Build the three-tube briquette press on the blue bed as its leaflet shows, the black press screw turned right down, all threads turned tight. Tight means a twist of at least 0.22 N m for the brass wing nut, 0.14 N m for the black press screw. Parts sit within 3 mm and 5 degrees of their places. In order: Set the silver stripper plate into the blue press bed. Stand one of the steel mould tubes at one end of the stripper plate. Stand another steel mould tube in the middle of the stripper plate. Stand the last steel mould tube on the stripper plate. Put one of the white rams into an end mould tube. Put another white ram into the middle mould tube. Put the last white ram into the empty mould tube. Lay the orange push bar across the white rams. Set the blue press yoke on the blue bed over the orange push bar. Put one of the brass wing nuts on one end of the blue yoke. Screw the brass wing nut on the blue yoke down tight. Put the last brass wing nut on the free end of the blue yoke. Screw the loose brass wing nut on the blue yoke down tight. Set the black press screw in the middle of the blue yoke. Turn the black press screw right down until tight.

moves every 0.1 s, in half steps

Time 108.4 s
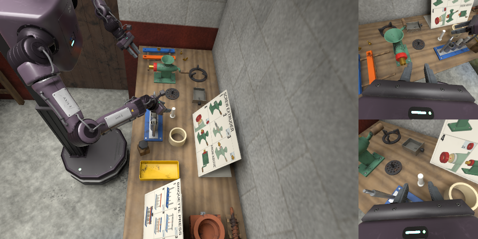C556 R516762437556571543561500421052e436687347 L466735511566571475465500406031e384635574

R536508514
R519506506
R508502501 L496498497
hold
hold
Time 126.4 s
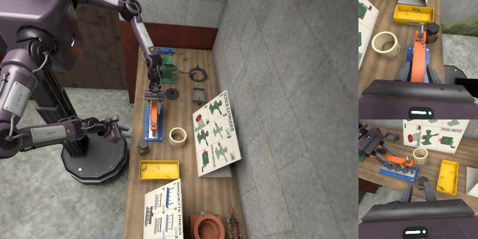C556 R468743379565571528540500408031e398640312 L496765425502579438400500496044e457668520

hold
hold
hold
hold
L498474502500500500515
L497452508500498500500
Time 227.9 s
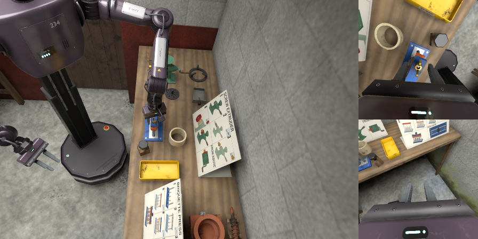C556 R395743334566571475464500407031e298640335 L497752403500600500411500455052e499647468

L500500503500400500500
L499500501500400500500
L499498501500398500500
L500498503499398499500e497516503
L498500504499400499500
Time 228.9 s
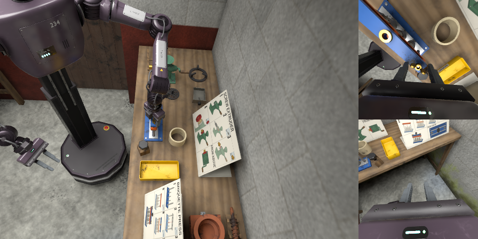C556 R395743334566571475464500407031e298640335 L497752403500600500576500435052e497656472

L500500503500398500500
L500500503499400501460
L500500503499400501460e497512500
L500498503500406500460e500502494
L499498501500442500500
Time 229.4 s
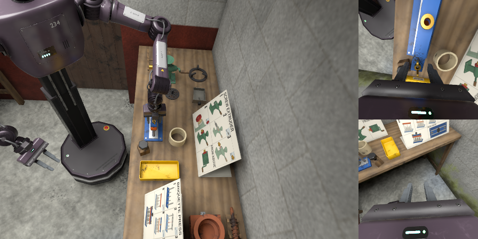C556 R395743334566571475464500407031e298640335 L497752403500600500598500520042e496659473

L499498501500480500460
L497500503500498500473
L497500503500502500480
hold
L500500503500500500500
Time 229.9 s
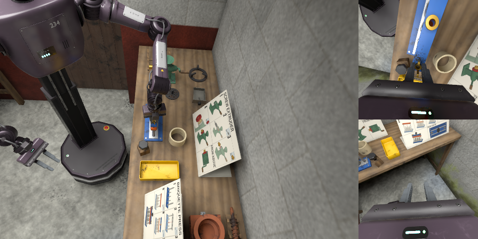C556 R395743334566571475464500407031e298640335 L497752403500600500597500523017e496660473

hold
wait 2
L500500503500544500500
L500500503500588500500
L500500503500600500500e505482490
L500500503500600500500
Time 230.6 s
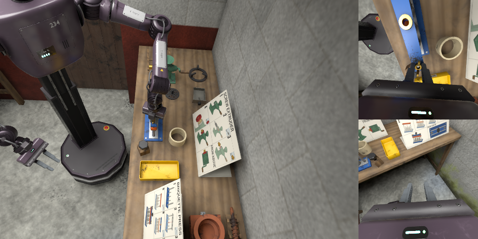C556 R395743334566571475464500407031e298640335 L497752403500600500593500462017e497657473

L500500503500602500500
L500500503500602500500
L500500503501600499500
L500500503501600499500e503482486
L500498503500602500500
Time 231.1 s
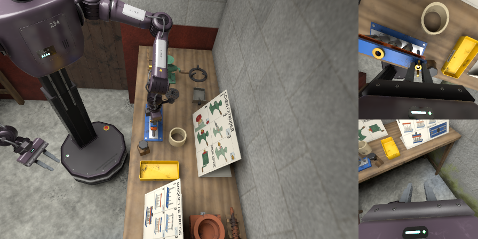C556 R395743334566571475464500407031e298640335 L497752403500600500520500402017e498653471

L500498503500602500500
L500498503499602499500
L500498503499602499500e503478489
L500498503500602500500
L500498503500602500500
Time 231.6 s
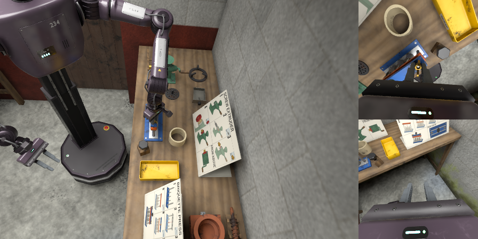C556 R395743334566571475464500407031e298640335 L497752403500600500429500429017e499648469

L500498503500600500500
L500498503500600500500
L500498503499602499500e502476487
L500498503499602499500
L500498503500602500500
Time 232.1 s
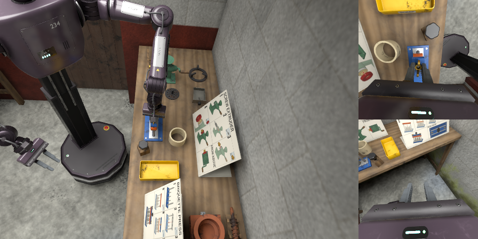C556 R395743334566571475464500407031e298640335 L497752403500600500402500519017e499642466

L500498503501602499500
L500498503499600499500
Re501500499 L500498503500600500500e499492490
L500498503501602499500
L500498503499594499500
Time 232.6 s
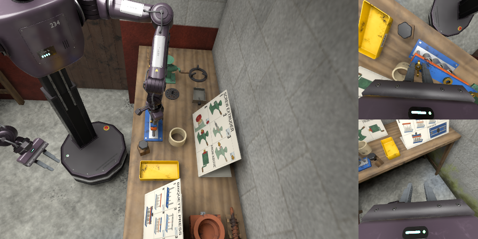C556 R395743334566571475464500407031e298640335 L497752403500600500460500592017e499638463

L500498503500558500500
hold
hold
hold
L500498503499500499535
hold
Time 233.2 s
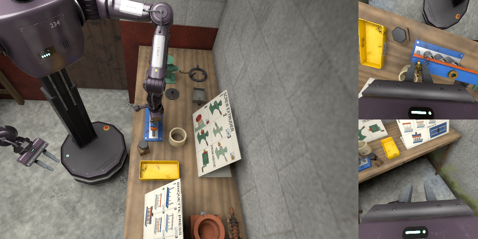C556 R395743334566571475464500407031e298640335 L497752403500600500476500597017e499637463

L500498503500500500500
hold
hold
hold
L499498501500478500500
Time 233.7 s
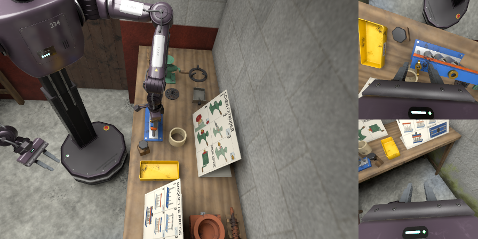C556 R395743334566571475464500407031e298640335 L497752403500600500476500597052e499637463

L499498501500436500500
L500500503500408500500
L500500506500400500500
L500498503500398500500
L500498503500398500500
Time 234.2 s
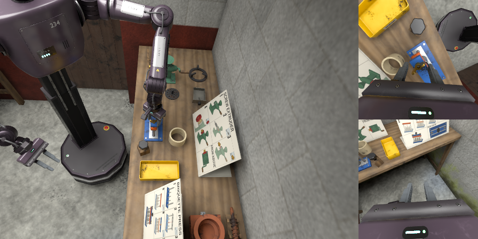C556 R395743334566571475464500407031e298640335 L497752403500600500413500549052e499642466

L500500503500398500500
L499500501500398500500
L499500501499400499500e498516504
L500498503499400499500
L500498503499398501500
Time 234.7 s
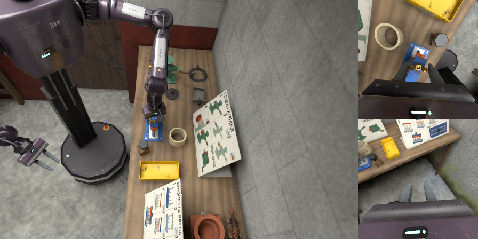C556 R395743334566571475464500407031e298640335 L497752403500600500411500455052e499648469

L500500503499398501500
L500500503500400500500
L499498501500400500500
L497498503500398500500e497514500
L500500503500398500500
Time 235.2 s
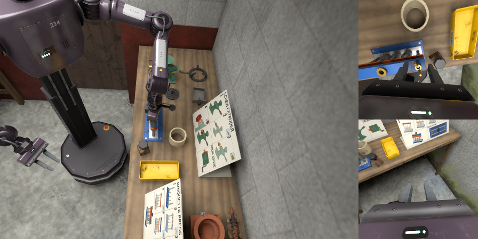C556 R395743334566571475464500407031e298640335 L497752403500600500488500401052e498653471

L500500503500400500500
L500500503500400500500
L499498501500400500500
L497498503500398500500e497510500
L498500504500398500500
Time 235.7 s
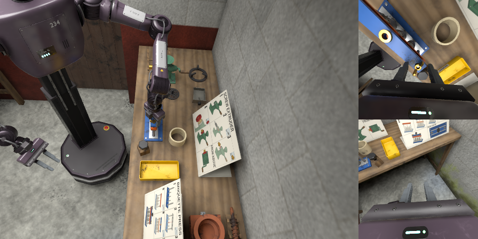C556 R395743334566571475464500407031e298640335 L497752403500600500576500435052e497657472

L500498503499400501500
L500500503499400501500
L500500503500398500500e500502494
L499500501500422500500
L500496500500464500500
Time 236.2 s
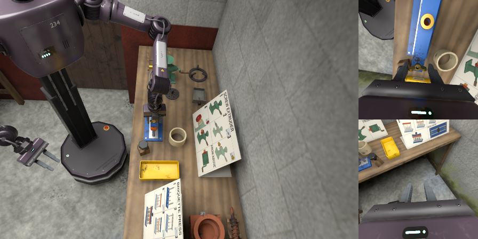C556 R395743334566571475464500407031e298640335 L497752403500600500598500520052e496659473

hold
L497500503
L497500503500502500460
L498500504500502500460
L500498503500500500460
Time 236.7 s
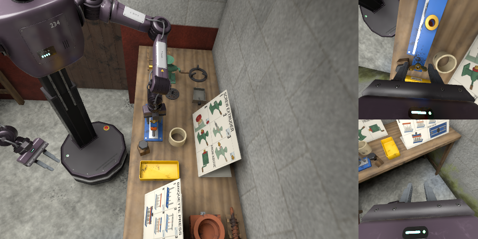C556 R395743334566571475464500407031e298640335 L497752403500600500597500523052e496660473

L500498503500500500460
L500498503500500500490
L500498503500500500490
L500498503500500500490
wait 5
L500498503500544500500e503486494
L500498503500586500500
L500498503500600500500
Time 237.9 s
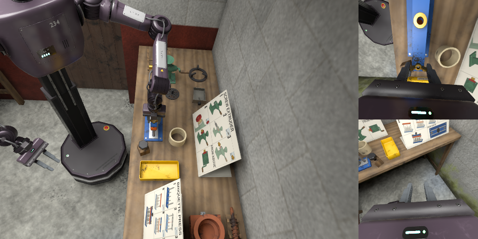C556 R395743334566571475464500407031e298640334 L497752403500600500600500490043e497657472

L500498503500602500500
L500498503500602500500
L500498503500600500500e505480490
L500498503500600500500
L500498503500602500500
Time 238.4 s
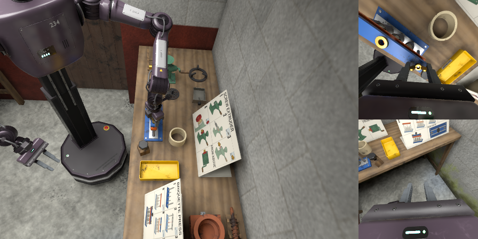C556 R395743334566571475464500407031e298640334 L497752403500600500556500417043e498653471

L500498503499602499500
L500498503499602499500
L500498503500602500500e503478486
L500498503500600500500
L500498503499600499500
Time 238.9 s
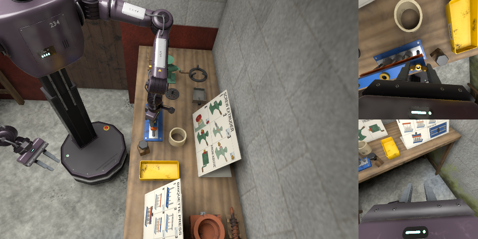C556 R395743334566571475464500407031e298640334 L497752403500600500453500412043e499648469

L500498503500602500500
L500498503500602500500
L500498503500600500500e501476483
L500498503499602499500
L500498503499602499500
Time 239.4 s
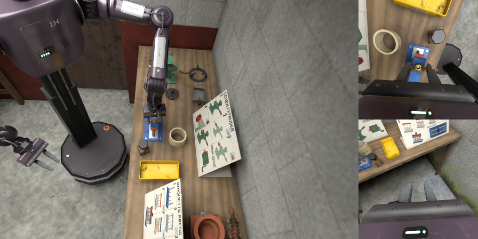C556 R395743334566571475464500407031e298640334 L497752403500600500401500490043e499643466

L500498503500600500500
L500498503501600499500
L500498503501602499500e498488489
L500496503499602499500
L500496503499600499500
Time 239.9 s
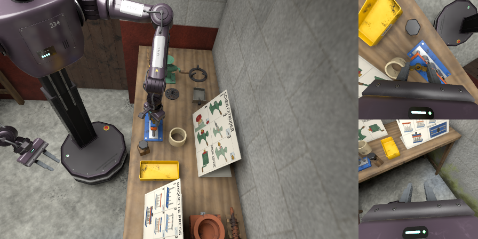C556 R395743334566571475464500407031e298640335 L497752403500600500436500577043e499638463

L500496503500594500500
L500496503499558499500
hold
L500496503500502500500
hold
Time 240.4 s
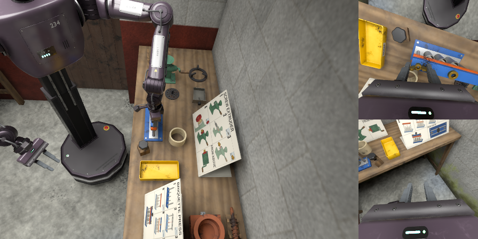C556 R395743334566571475464500407031e298640335 L497752403500600500476500597043e499636461

hold
L500496503500500500510
L500496503500500500509
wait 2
L500500503500494500500
L500500503500456500500
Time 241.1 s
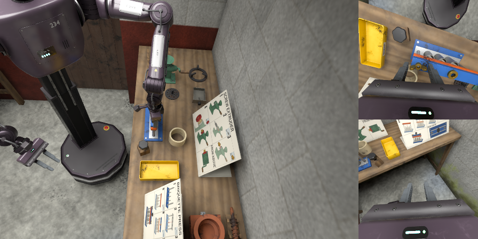C556 R395743334566571475464500407031e298640335 L497752403500600500474500597052e499636462

L500500503500418500500
L498500504500402500500
L498500504500398500500
L500500503499398499500
L499498501499398499500
